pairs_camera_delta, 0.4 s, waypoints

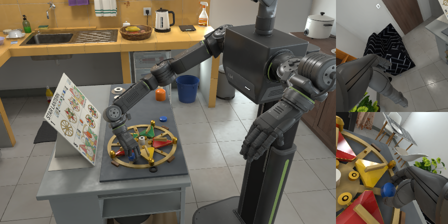R -151 188 1209, 1 85 52, 72 36 -59, 31, tips 13 17 104, 20 60 105, 4 61 105, -9 36 47, -18 35 43. L 216 80 641, 1 85 52, 93 -19 31, 81, tips 13 10 103, 18 -89 104, 3 -90 105, -11 -90 102, -24 -88 86. Base. Camera 830, 0 -85 -52

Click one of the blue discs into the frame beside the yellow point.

R: position x=+0 y=+5 z=+3 rotation rx=+0.0 ry=+0.3 rz=+0.6 grip=-16 thumb thumb_x=+5 thumb_y=+40 thumb_z=-18 index index_x=-3 index_y=-22 index_z=-7 middle middle_x=+0 middle_y=-21 middle_z=-10 ring ring_x=+0 ring_y=-1 ring_z=+1 little little_x=+0 little_y=+0 little_z=+0 | L: position x=+0 y=+0 z=+0 rotation rx=-0.1 ry=+0.0 rz=+0.0 thumb thumb_x=+0 thumb_y=+0 thumb_z=+0 | base forward=+0 left=+0 turn_left=+0.0
